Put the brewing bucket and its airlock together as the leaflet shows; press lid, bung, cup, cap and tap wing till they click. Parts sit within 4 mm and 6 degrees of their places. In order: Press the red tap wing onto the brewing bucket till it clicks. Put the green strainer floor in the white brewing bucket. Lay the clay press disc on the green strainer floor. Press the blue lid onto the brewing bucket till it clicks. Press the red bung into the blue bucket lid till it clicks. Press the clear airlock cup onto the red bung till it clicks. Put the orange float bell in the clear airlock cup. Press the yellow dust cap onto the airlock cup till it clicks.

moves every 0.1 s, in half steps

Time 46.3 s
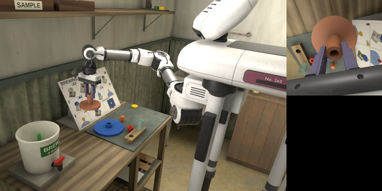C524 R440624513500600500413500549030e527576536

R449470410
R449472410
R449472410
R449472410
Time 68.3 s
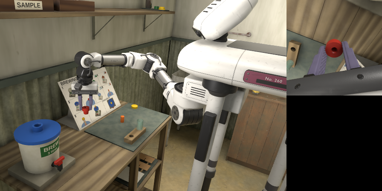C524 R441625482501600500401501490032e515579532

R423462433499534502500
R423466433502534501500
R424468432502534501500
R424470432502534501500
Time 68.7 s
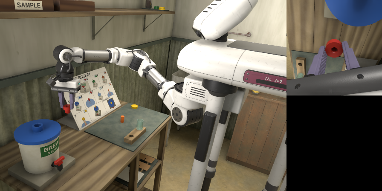C524 R425618467501600500401501515032e498573517

R421472432499534502500
R421480432499534502500
R424490435502532501500
R439508449502528501500
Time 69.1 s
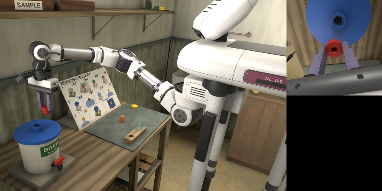C524 R408613452501600500408501540032e483571499

R456526465502522501500
R478538485
R494538495
R500524500499500502500
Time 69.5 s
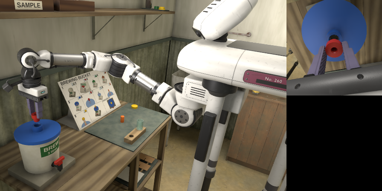C524 R403619447500600501413500548032e479574493

hold
hold
R500500500
R500502500
R500512500
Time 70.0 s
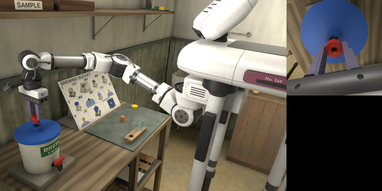C524 R403621447500600500413500548032e479575494

R502520501
R500526503
R500530500
R500534500
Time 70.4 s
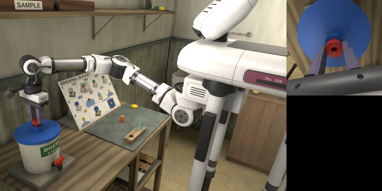C524 R403626448500600500413500548032e479577495

R500534500
R502532501
R500540500
R500542500
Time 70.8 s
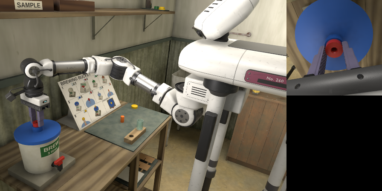C524 R403628448498600500412498548032e479578496

hold
hold
R500524500
R500512500
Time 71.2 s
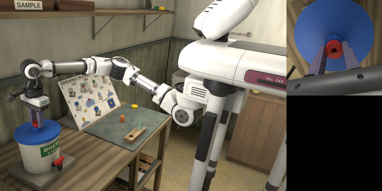C524 R403629448499600500413499549032e478579496

R500504500
R500496500
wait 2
R500496500500500497520
hold
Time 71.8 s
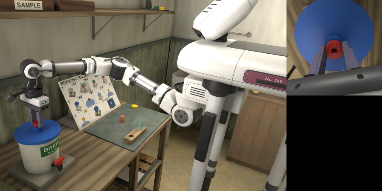C524 R403629448499600500412499548032e479579496

hold
hold
hold
R500500500
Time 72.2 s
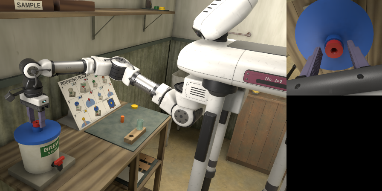C524 R403628448500600500413500548052e478578496

hold
hold
R500476500
R503454502
R520446513
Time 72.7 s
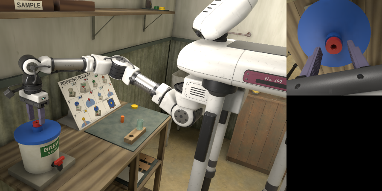C524 R402625448500600500413500548052e479576495

R540454530
R563468550
R583486563
R592498568
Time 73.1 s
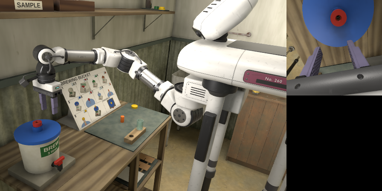C524 R413617455500600500412500548052e489571507

R592504568500500500510
R592510568e578526582
R592514568e579536578
R590518569e586528569
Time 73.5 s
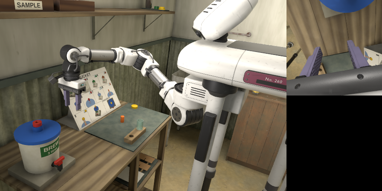C524 R432618470499600500412499548052e507574525

R592518568
R592520568
R590522567
R589524568e608514538
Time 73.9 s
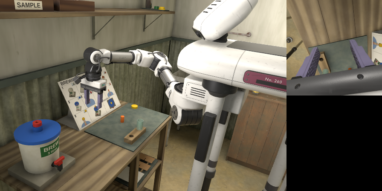C524 R454622487499600500413499548062e528578537

R589524568e613510529
R589526565
R589528565
R587530567
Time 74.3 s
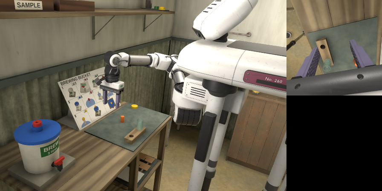C524 R473628501499600500412499548062e553582542

R587532567
R587534564
R585538563
R584542562
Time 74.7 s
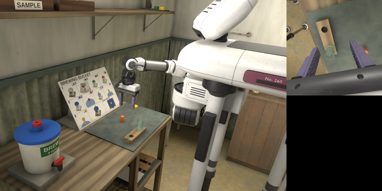C524 R492635515500600500412500548062e577591541

R581546562
R573554556
R561560546
R534556527
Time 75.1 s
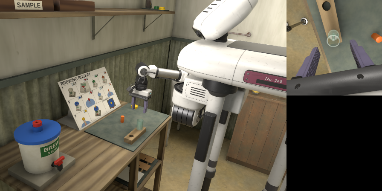C524 R506645526500600500413500548062e597602535

R513544510
R502524501
R500508500
hold
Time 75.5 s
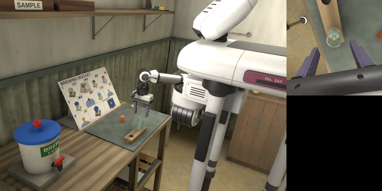C524 R509653528500600500413500548062e599605534

hold
R500524500
R500552500
R500568500
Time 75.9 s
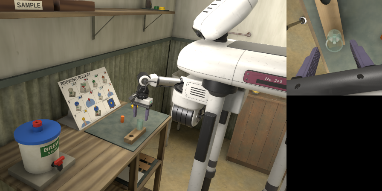C524 R510660528500600500413500548062e599607534

R500570500500500500460
R500556500500500500460
R500536500500500503460
R500516500
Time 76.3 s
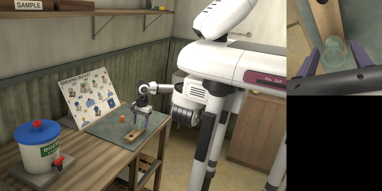C524 R510671528500600500412500548055e600613533

R501504498500500500500
R500500500500500500460
R500500500500500500490
R500500500500500500490
R500500500500500500490
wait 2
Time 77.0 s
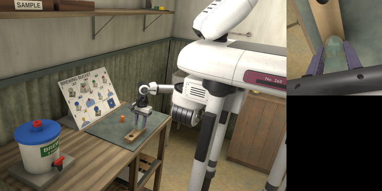C524 R510671528500600500412500548037e600614533

R500478500
R498454499
R494438495
R486432489e479470514
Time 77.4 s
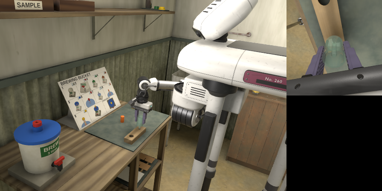C524 R509663528499600500413499548037e599609534

R464430474
R444432458
R433436449
R429440448
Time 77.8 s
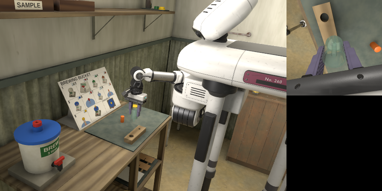C524 R499648520500600500412500548037e586601540

R426444446
R425448443498500499500
R424450442
R422452443
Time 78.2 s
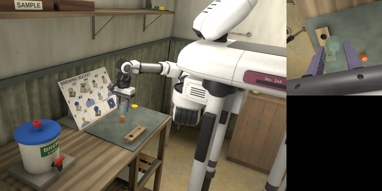C524 R482636508500600500413500548037e564591544

R422454443
R422454443
R422456440
R422458440
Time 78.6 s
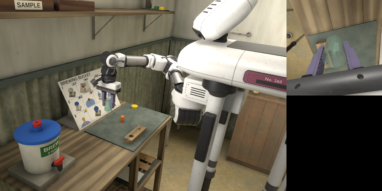C524 R466626495500600500413500548037e542582541

R419458441
R419458441
R421460439
R419462441502500501500
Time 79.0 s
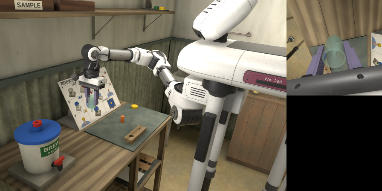C524 R448617482500600500412501548037e521575533

R419464441
R418466440
R418468440
R416468438
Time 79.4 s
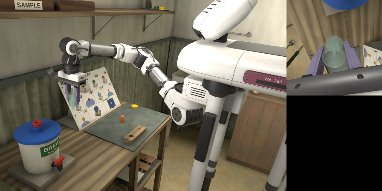C524 R431610469501600500413500548037e502570520

R416472438
R416476438
R416482438
R419490441
